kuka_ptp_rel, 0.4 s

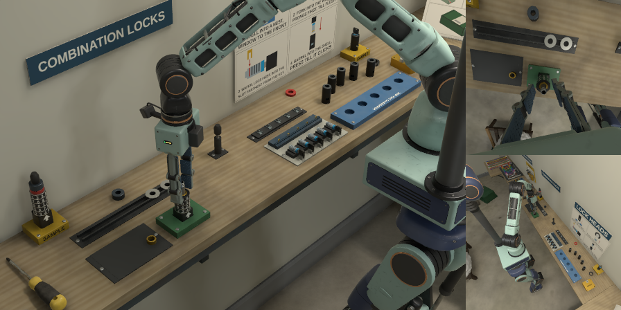R joints -46 43 9 87 -8 52 33, 375 439 98, -1 -1 -100, 40 -91 1, 44. Torso joints 417. Base. Camera -614 1270 1154, 57 -56 -60, -71 -71 0

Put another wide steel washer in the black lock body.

PTP_REL {A1 1.91, A2 -2.94, A3 2.33, A4 -1.91, A5 -1.01, A6 5.03, A7 -8.00}
GRIP(49.2)
